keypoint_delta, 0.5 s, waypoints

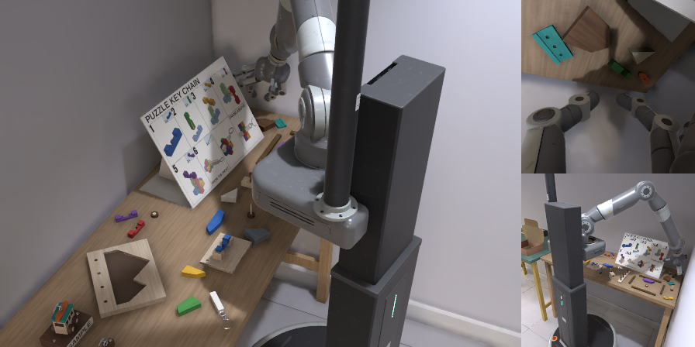R 1 1075 1867, -28 90 34, -96 -29 0, 24, tips 0 -25 176, 30 125 157, 0 22 178, -30 124 157. Base. Camera 1164, 0 60 80, 100 0 0

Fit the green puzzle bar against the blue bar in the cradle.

R434536519509496514509515467t500500500i500499500m500501500r500500499 B500500500
